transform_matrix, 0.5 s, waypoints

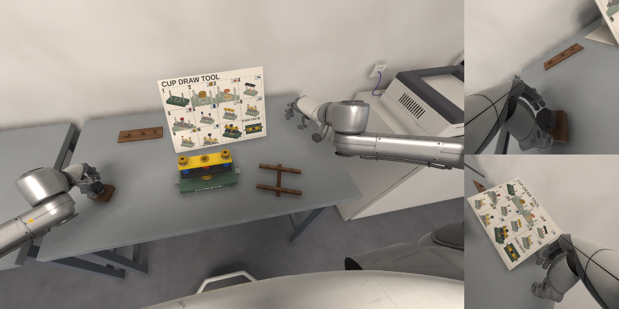R 609 -345 1041, 36 -8 -93, 86 40 30, 36, tips 14 24 134, 26 76 136, 7 77 135, -11 43 72. L 552 399 915, 0 1 -100, -98 -20 0, 58, tips 13 -14 134, 25 -88 136, 7 -88 135, -11 -43 72. Base. Camera 127 -15 1554, 59 -12 -80, -20 -98 0
right matrix: -0.349 0.865 0.361 0.609 0.912 0.402 -0.080 -0.345 -0.214 0.301 -0.929 1.041; gripper: 0.036; thumb: 0.014 0.024 0.134; index: 0.026 0.076 0.136; middle: 0.007 0.077 0.135; ring: -0.011 0.043 0.072
left matrix: 0.199 -0.980 -0.001 0.552 -0.980 -0.199 0.007 0.399 -0.007 -0.001 -1.000 0.915; gripper: 0.058; thumb: 0.013 -0.014 0.134; index: 0.025 -0.088 0.136; middle: 0.007 -0.088 0.135; ring: -0.011 -0.043 0.072
base: 0.000 0.000 0.000

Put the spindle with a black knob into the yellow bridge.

right matrix: -0.350 0.866 0.359 0.608 0.912 0.402 -0.081 -0.345 -0.214 0.299 -0.930 1.041; index: 0.025 0.077 0.136; ring: -0.011 0.044 0.071
left gripper: 0.042; thumb: 0.014 -0.021 0.134; index: 0.025 -0.078 0.136; middle: 0.007 -0.079 0.136
